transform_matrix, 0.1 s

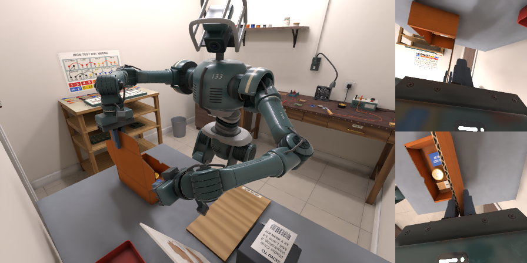R 539 -37 208, 0 1 -100, 100 4 0, 11. L 550 186 157, 6 -86 -51, 100 7 0, 0. Base. Camera 788 576 551, -65 -62 -44, -69 73 0
right matrix: -0.042 0.999 0.003 0.539 0.999 0.042 0.006 -0.037 0.006 0.003 -1.000 0.208; gripper: 0.011
left matrix: -0.039 0.997 0.064 0.550 0.509 0.075 -0.858 0.186 -0.860 -0.001 -0.510 0.157; gripper: 0.000
base: 0.000 0.000 0.000

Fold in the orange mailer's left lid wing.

right matrix: -0.041 0.999 0.002 0.539 0.999 0.041 0.007 -0.037 0.007 0.002 -1.000 0.202; gripper: 0.000
left matrix: -0.038 0.997 0.063 0.546 0.509 0.074 -0.858 0.162 -0.860 -0.001 -0.510 0.154
